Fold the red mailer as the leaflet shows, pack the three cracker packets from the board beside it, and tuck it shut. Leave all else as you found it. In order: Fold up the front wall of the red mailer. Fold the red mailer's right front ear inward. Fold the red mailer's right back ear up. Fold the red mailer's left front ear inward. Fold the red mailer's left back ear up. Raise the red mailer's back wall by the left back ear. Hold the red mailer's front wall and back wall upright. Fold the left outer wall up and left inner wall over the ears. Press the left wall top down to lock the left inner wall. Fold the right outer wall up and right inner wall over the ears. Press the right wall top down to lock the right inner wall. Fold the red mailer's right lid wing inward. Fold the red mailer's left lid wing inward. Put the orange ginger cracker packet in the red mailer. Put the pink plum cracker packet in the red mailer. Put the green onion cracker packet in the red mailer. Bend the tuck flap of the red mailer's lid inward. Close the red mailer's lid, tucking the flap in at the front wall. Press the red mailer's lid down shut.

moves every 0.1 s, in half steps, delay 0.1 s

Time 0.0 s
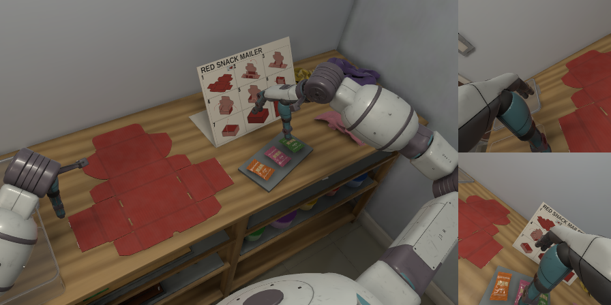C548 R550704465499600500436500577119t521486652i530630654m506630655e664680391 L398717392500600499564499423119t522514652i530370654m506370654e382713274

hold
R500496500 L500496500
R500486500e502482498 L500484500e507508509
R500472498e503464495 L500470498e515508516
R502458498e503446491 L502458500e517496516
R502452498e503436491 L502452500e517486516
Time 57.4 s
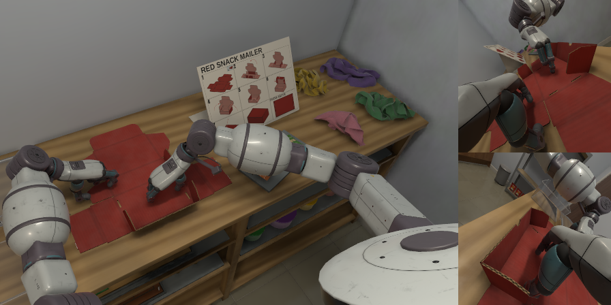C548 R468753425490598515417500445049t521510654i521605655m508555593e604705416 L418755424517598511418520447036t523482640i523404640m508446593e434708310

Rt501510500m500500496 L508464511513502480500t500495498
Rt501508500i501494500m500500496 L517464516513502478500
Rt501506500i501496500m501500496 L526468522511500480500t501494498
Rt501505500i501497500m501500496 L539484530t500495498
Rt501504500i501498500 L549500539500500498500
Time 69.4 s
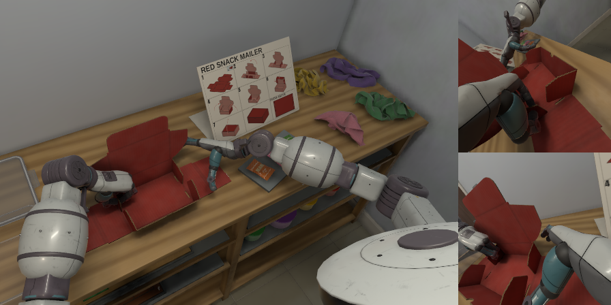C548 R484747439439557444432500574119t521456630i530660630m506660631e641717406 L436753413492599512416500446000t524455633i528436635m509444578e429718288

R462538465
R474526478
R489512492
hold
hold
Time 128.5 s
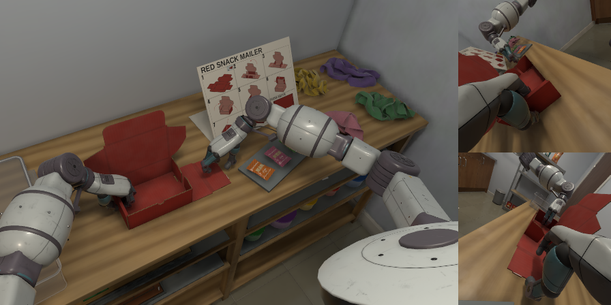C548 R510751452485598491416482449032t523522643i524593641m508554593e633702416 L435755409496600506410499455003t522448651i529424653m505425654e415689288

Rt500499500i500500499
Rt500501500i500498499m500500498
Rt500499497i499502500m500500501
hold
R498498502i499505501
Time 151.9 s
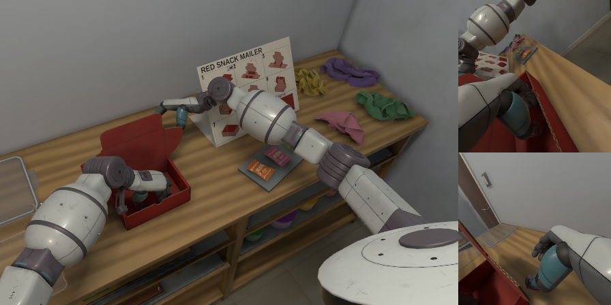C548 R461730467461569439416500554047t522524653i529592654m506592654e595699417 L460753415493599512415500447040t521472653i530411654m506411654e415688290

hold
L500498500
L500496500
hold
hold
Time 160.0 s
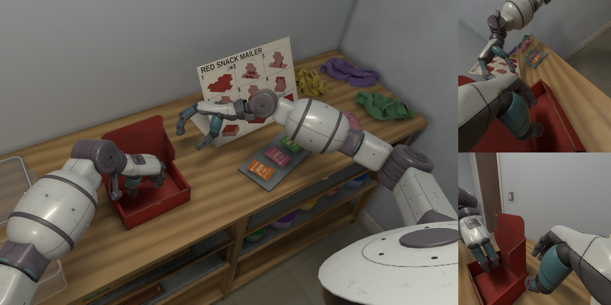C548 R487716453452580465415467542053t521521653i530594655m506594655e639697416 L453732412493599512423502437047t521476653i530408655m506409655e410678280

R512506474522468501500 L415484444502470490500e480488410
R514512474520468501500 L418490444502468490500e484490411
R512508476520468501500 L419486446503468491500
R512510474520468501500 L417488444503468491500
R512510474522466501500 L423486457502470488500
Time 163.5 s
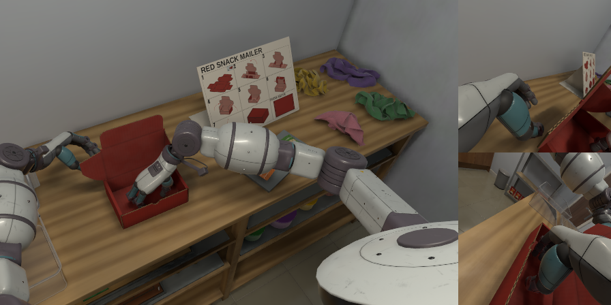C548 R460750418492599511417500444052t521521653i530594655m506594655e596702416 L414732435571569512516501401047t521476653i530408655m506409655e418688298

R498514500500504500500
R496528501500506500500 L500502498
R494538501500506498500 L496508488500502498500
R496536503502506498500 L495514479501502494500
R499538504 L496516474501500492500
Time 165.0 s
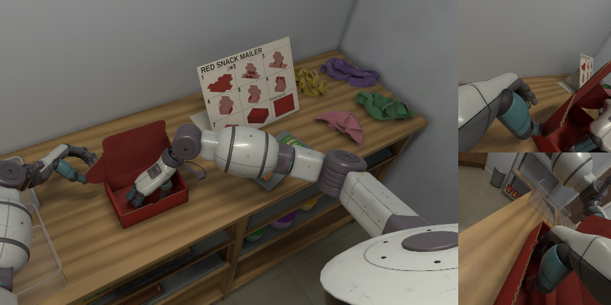C548 R459752417492599511415499448051t520521654i530592654m506594655e595703415 L417733426575564517522500402044t520473653i530408655m506408655e415692284

Rt504503499i499510501 L533482475501474492500t503509501e474484411
L537480480503472491500e475474419
Ri499511501 L543480489503468491500e479468428
Rt504504500i499512501 L546480497503470491500t503503501e482462446
L546476507503478493500e486460472
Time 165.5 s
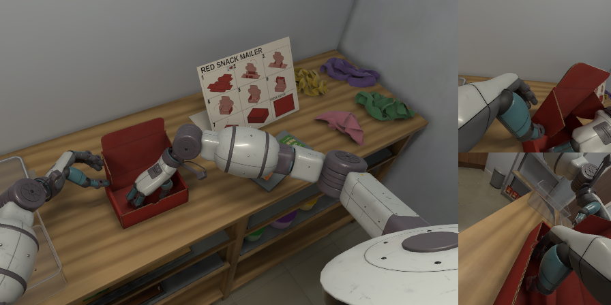C548 R459753417491599510415498448051t521522653i530592654m506594655e595704415 L427727421572559537546500411052t521481654i530408655m506408655e409686265

Ri499512501 L539480516503486495500t503499500
L526488526502492498500t503498500
L513498530t502496500
Rt504502501i498512501 L503504534498500500500t502496500
L499506533t501496499
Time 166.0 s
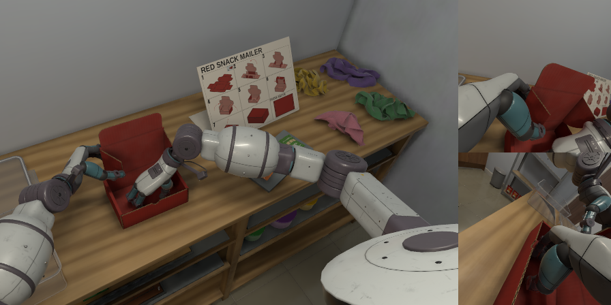C548 R459752418491599511415498448051t521523653i530593654m506594655e595704415 L434724426570558542552501414050t523479654i530408655m506408655e408681268

Ri498512501 L498506525498500502500t500496499
Ri499511501
Rt503501500 Lt499497500
Ri500507501
Ri501505501
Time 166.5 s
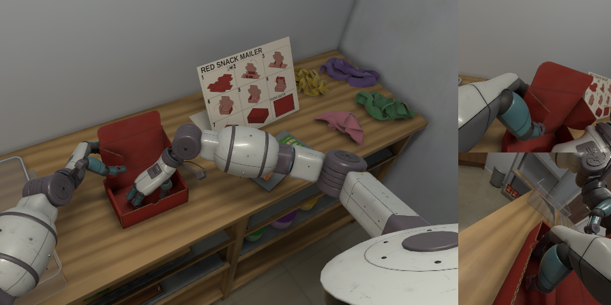C548 R459752418492599511415499448055t522522653i528600655m506594655e595703415 L434724429569559542551501414047t523476653i530408655m506408655e408680270

Rt501502500i501505500 Lt499497499
Rt500505500i501499500m500499500 L495508507
Rt500508499i501495499m500498499 L491510507t498497499
Rt500511499i501493500m500497499 L491510507
Rt500511499 L493508507t499499500
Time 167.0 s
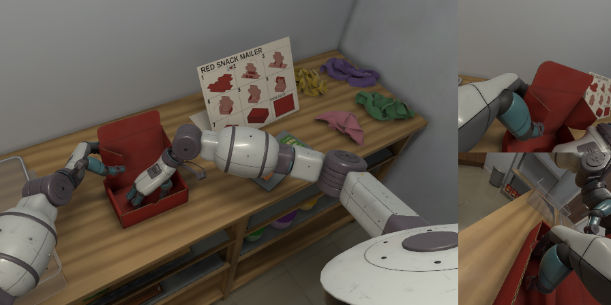C548 R459753418492599512414499449052t521523653i529600654m506592654e595703415 L433724429569559542552501414046t521475653i530408655m506409655e408681270

Rt500510499i501494500 Lt499499500
Rt501507499
Rt501503500i501496500m500501500
Rt501500500i501497500m500502500 Lt499502500i501507501m500508501
Rt501499500i501498500 Li502515497m500515495
Rt501498500 Lt501488501i502516497m500515495
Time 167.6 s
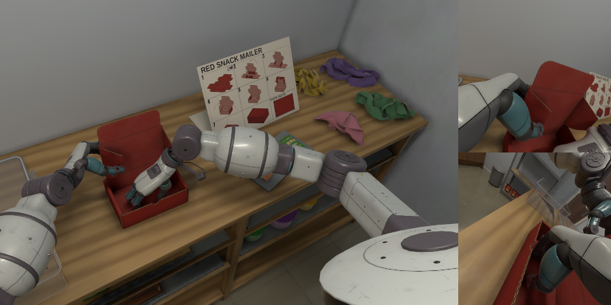C548 R458753417492599511414499449050t521526652i529599654m506593654e595704415 L433724429569559542552501414041t520477653i531415655m506415654e408681271

Ri501499501 Lt501486501i500515496m500514494
Rt501500501i501498501 Li499515495m501514493
Rt501502500 Li499514495m501513493
Ri500497500m500499500 Li499514494m501513493
Li499514493m500512491
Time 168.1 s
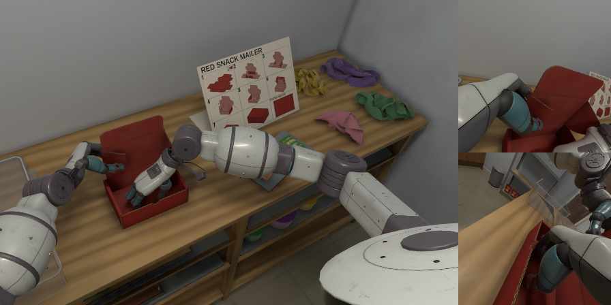C548 R459753418491599511414498449050t521526652i529599654m506593654e595704415 L434724429569559542551501414009t521466654i530437648m507436644e408681271

Li499513492m500512491
Li499513492m501512491
Rt501501501 Li499513491m501511490
hold
Li500507494
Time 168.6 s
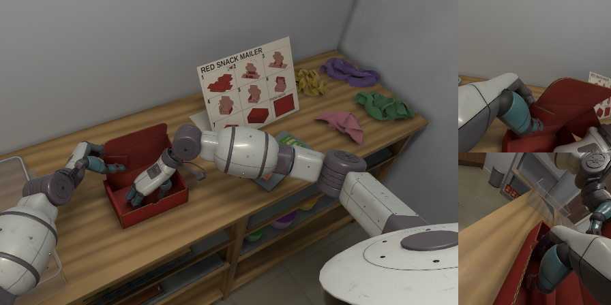C548 R459753418492599511414499449049t521526652i529599654m506592654e595704415 L433724430569559542551501414005t520471655i529449641m507443638e408681271

Lt501491499i499508493m501506494
Lt501491499m501505495
Rt501499500i501498500m500502500 L494504499t501496500i500503498m500502499
Rt501494501i501500501m500505501 L493504495t500499500i500499502m500500501
Rt501490501i501502501m500508501 L491504491t500500499i500498502m500499501
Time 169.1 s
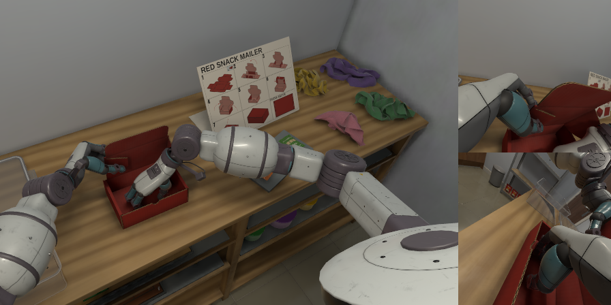C548 R458753418492599511414499449051t521526652i529599654m506594654e595703415 L433724429569559542551501414006t520473655i529450640m506443637e408681270

Rt500489501m500507501 L491504491i500498501
Rt501487501i501503501 L493506491t500501499m500499499
Rt501486501i501504501m500502500 L493506491i500494502m500496502
Rt501484501i501505501 L491506491t501503500i501486506m499489506
Rt501482501i501506501 L491506491t502502499i501474510m499482511
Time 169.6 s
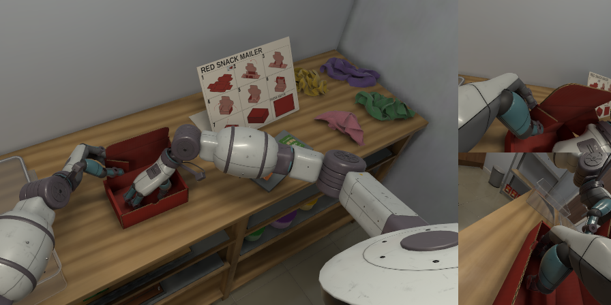C548 R458753417491599511414498449056t521523653i529598654m506601655e595704415 L432724426569559542552501414017t519476654i529440644m506436642e408681268

Rt501482501 L493506491t502503498i501468509m500476510
Rt501483500i501507501 L495506493t502506498i500461506m501467509
Rt502485500i501508501 L495504495t502507499i500476503m502468506
Ri502508501 L495504497t502506499i499492501m500487503
Rt502491500 L495504495i500504500m500502500
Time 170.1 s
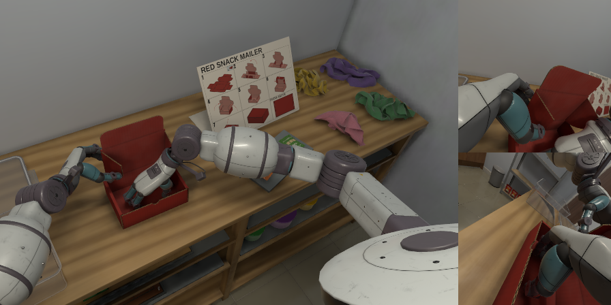C548 R458753418491599511414498449070t520509653i529599654m506601655e595704415 L432724424569559542552501414066t522483652i530398655m507394655e407681265

Rt501503500i501501500m500499499 L493506493m499509499
R503534504t501510500i500497500m500497499 L479504485t500499500i500503500
R503528504t501517499i500494500m500496499 L464504477t499497501e498498474
R503522504t502520499i500490500m500496500 L447502474
R501516504t502517499i500491500 L438500477500502502500
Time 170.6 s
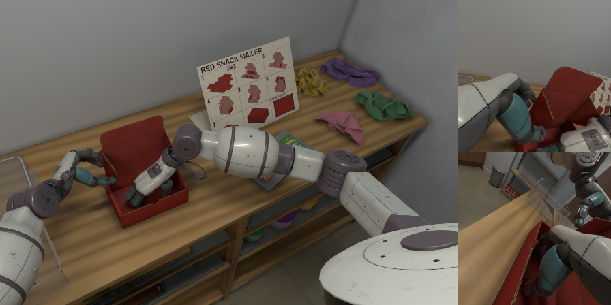C548 R459753418492599511414498449060t521518653i529599654m506597654e595703415 L425724418569559542552501414058t522482653i530403654m506403654e407681260

R501508504t501508500i500494500m501500500 L445496482504508510500
R503496504t501500500i500497500m500502500 L463490485507516519500
R503466506t499494501i501499500m500501500e500474512 L480486487510522527500
R503428504t499490500i501504500m500503500e498458516 L487486484511524529500
R504404501t499491500i500506500m500503500e501454518 L489486481511524529500
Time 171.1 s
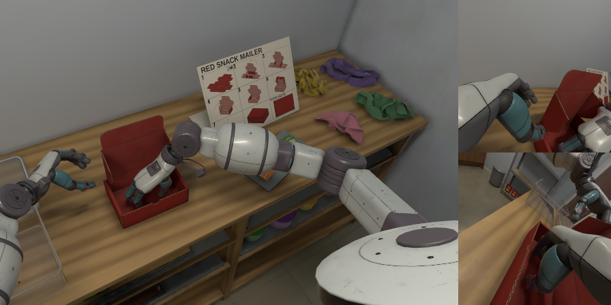C548 R459745419493599512414500449056t521521653i530596654m506598654e596699417 L416721414564568537537515408057t522481653i530403654m506403654e408684258

R508404499t500494500e505456517 L491486481510524527500
R531428507502504502500 L495496481510524525500
R562448519505508505500 L498496484512526524500
R587468523507510507500 L505500483512528523500
R593474524507510507500 L513502482510530523500e503506504
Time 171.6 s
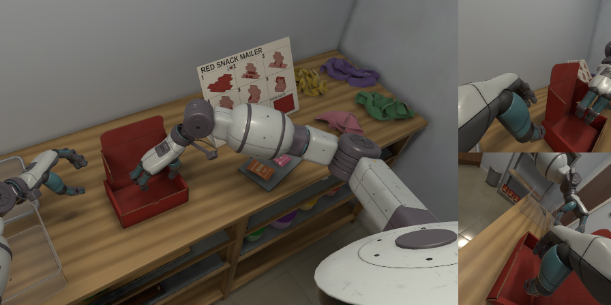C548 R470728421490598516412499453065t521515653i530601654m506601654e608692421 L414720409555578531510531405057t522481653i530403654m506403654e408687257

R592476522507510507500 L515504479509530521500
R590478520507510507500 L513508478509530519500
R565488514505508503500e574488497 L515514477509530519500
R528494508 L517510479509530519500
L517510479509532519500
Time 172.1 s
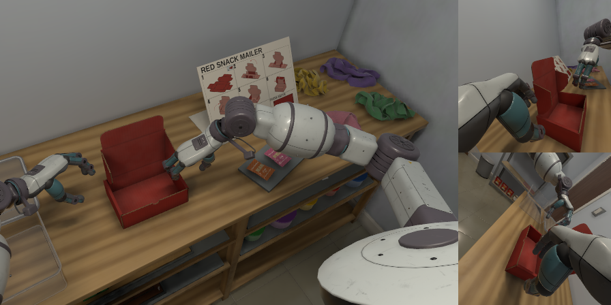C548 R488722426486597522409497459066t521515653i530601654m506601654e629689421 L418721403547585525479538410057t522481653i530403654m506403654e409689258

L515512479509532519500
R498502500500500500500 L517512479509532519500
L521510479507532519500
L521508477507532519500e499496506
L519508477509530521500e497494505
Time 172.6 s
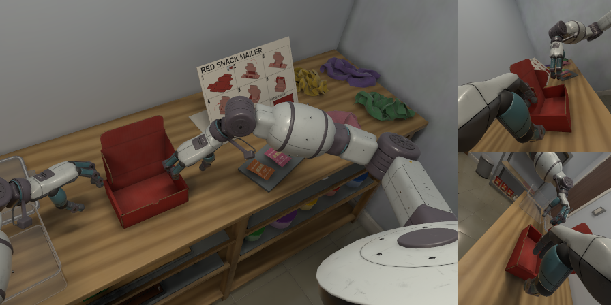C548 R488723426487597522409497459066t521515653i530601654m506601654e629690421 L422724397538590520448539424057t522481653i530403654m506403654e409690260

R500502500 L519510477509530521500e498496502
L521512477511530519500
L526518474513518516500
L534530470516502510500
L533530475516486502500
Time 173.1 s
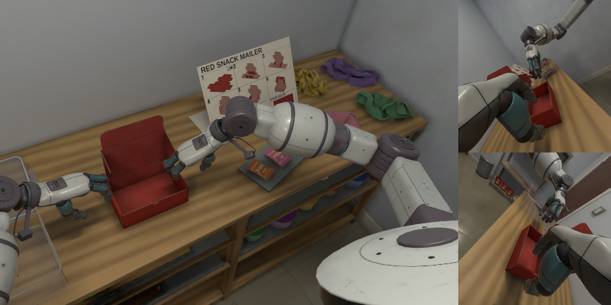C548 R488723426487597522409497459066t521515653i530601654m506601654e629690421 L428728390527593525429537440057t522481653i530403654m506403654e409691254

L524526484513474492500
L515524492510468486500e506508436
L511528494510466484500e507506438
L496538488506472487500
L481548481505482491500
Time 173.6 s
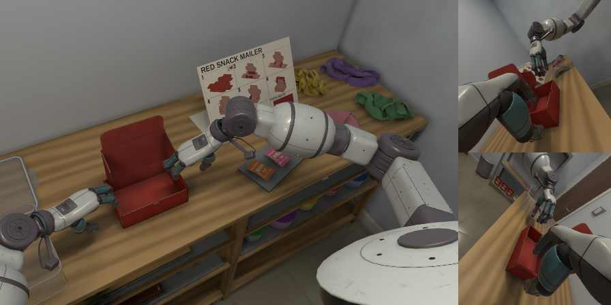C548 R488723426487597522409497459066t521515653i530601654m506601654e629690421 L432735388527588540450548428057t522481653i530403654m506403654e411694238

L477538483503490495500
L489522492
hold
hold
hold
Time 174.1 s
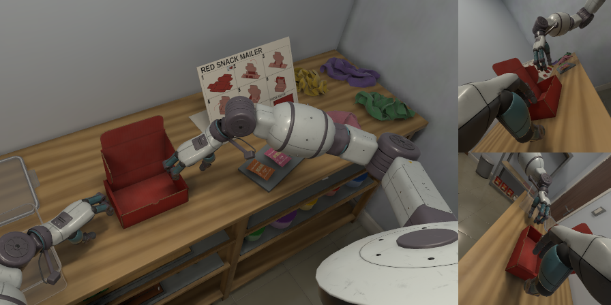C548 R488723426487597522409497459066t521515653i530601654m506601654e629690421 L429740386527586542454550427057t522481653i530403654m506403654e412696235

hold
L500500498
L502496498
R500500498 L503494495
hold
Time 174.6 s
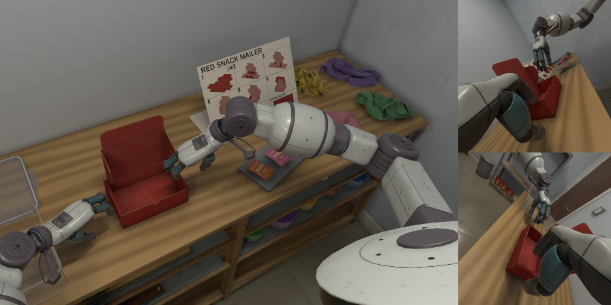C548 R488723426487597522409497459066t521515653i530601654m506601654e629690421 L429739385527587542454550426057t522481653i530403654m506403654e412696234

hold
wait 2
Rt500498501i500503501m500497499
Rt500490502i497512502m500481490
Rt500481501i494521500m501462470
Rt500477499i493521498m502459451
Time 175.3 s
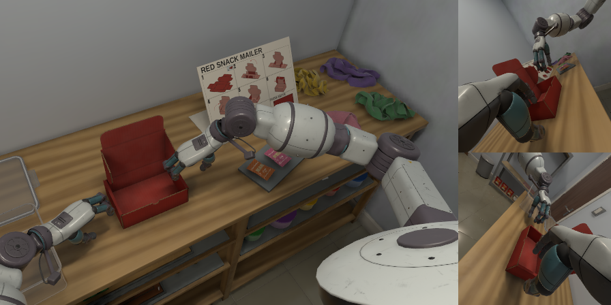C548 R488723425487597522409497459070t521509654i528609656m506589648e629690421 L430739385527587542454550427057t522481653i530403654m506403654e412695234

Rt501481497i495515497m503474451
Ri497509498m502490469
Rt500495499
Rm500499496
Rm500500498
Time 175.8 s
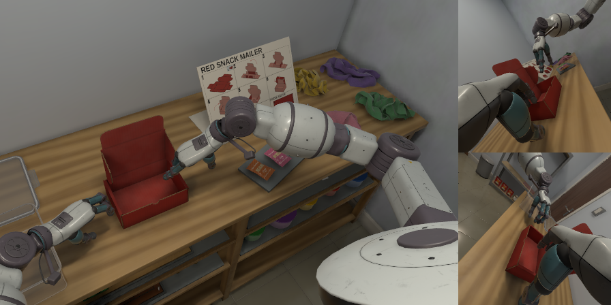C548 R488723425487597522409497459085t521486652i522628653m509554594e629690421 L430739385527587542454550427057t522481653i530403654m506403654e412696234

R500500502i500499500
R527502516497492496500t500504501i500496501
R566506534495482493500t500507501i500493501
R593508550493476491500t500510501i500493500
R599508553491474491500t500510500i500493499e554486494
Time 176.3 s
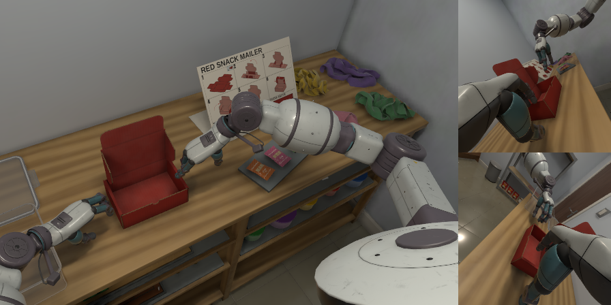C548 R499724431488598518413499450073t521493653i522618656m509554593e636689420 L429739385527586542454550427057t522481653i530403654m506403654e412696234

R597508552491472491500t500511500i500494498e546482495
R597508552490472489500t500511500i500494499
R597510552490472489500t500511500i500493500
R595510552490474489500t500510499i499491497
R597510554490474489500t500510493
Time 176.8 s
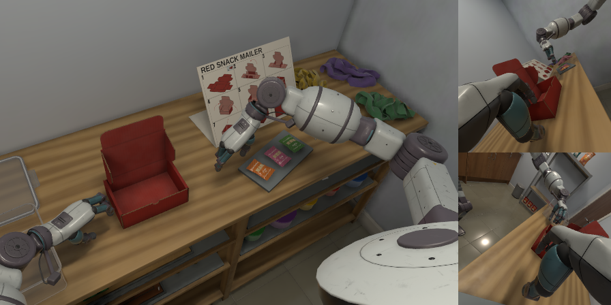C548 R524726444492599508428500430050t521510653i522606654m509554593e646686418 L429739385527586542454550427057t522481653i530403654m506403654e412695234

R597508552492472487500t500504497i500495496e512484500
R590518549492474487500t500503495i500497496e508486501
R582534544492478489500t500504504i501494501m500500499e504496499
R557564530495484493500t500497504i500499497m499500500e500512498
R529584516497492494500t500498502m500500501
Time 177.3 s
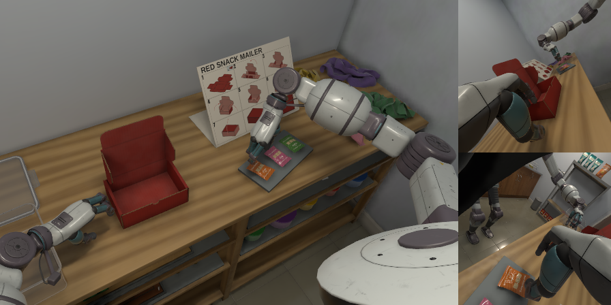C548 R546733455498600500444499417039t522516652i522598651m508554592e649685417 L430739385527587542454550427057t522481653i530403654m506403654e412695234

R509570505t501501496i500502499m500500501
R502534502t501510498i501493500m500500498
Rt499500498i500500499m500500499
Rt498498498i500502500
Rt499496496i499505499m500500501
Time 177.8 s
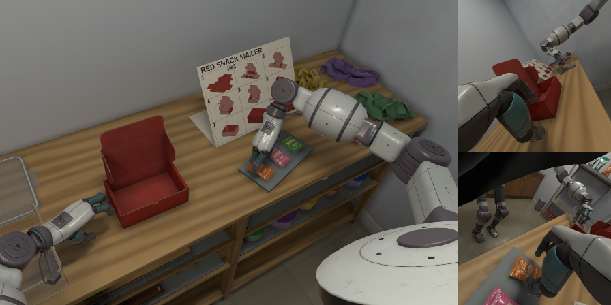C548 R547742455500600500445500417038t522517649i522598648m508554592e648688417 L429739385527587542454550427057t522481653i530403654m506403654e412695234

R502516500t500499497
R504536501i500500499
R504548499
R502546500
R500532500
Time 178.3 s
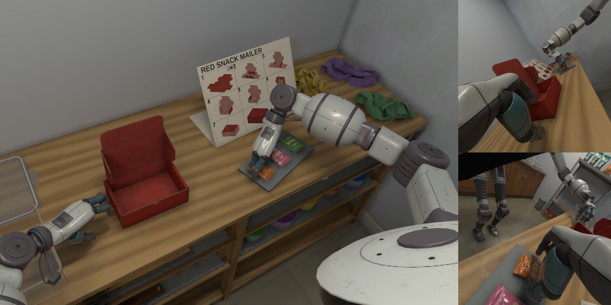C548 R548751455500600500445500417040t522516646i522600647m508554593e648692416 L430739385527587542454550426057t522481653i530403654m506403654e412695234

hold
hold
hold
R500508500t501502496i501498496
R500516500t502506490i502494490
R500520498t503509488i503492489
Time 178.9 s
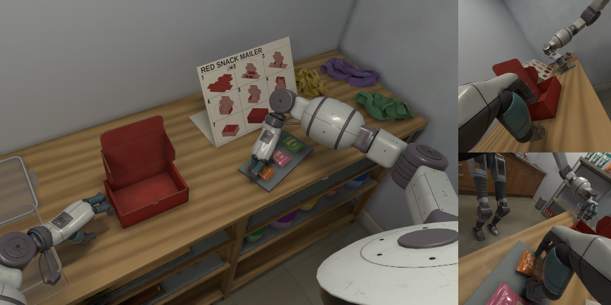C548 R548753456500600500445500417037t522518642i523597643m508554593e648693416 L430739385527587542454550427057t522481653i530403654m506403654e412695234

R500522498t502510491i502491492 L500500500
R498514500t501510496i502491497
R500510500t500499501i500500501e498496502
R502510502t500501499i500498499m500500497
Rt500502498i500497498m500499496
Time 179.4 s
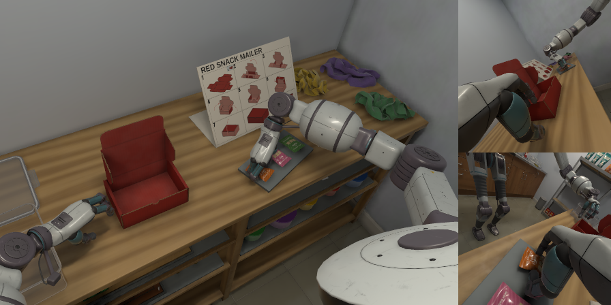C548 R547756455500600500445500417024t524527634i525589635m508554592e647693416 L429739385527586543454550427057t522481653i530403654m506403654e412695234

Rt501506497i501494498
Rm500500496
Rm500500496
R502500502t500502500i500497500
R502486502i500497500m501500496
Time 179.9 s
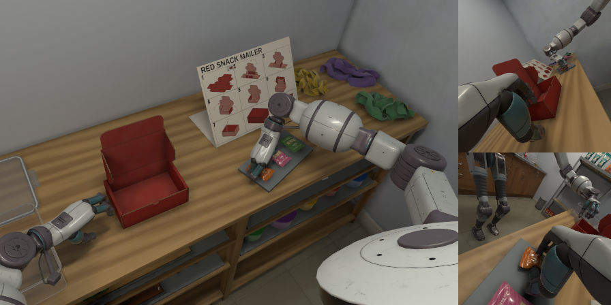C548 R547756455500600500445500417015t525533632i526583633m508554586e647693415 L430739385527587542454550427057t522481653i530403654m506403654e412695234

R500466502t499502500i500497500m501500496
R498436502t500503500i501496500
R498414500i500497500m500500496
R491402495i500498501m500501497e502464512
R480406489e494464513
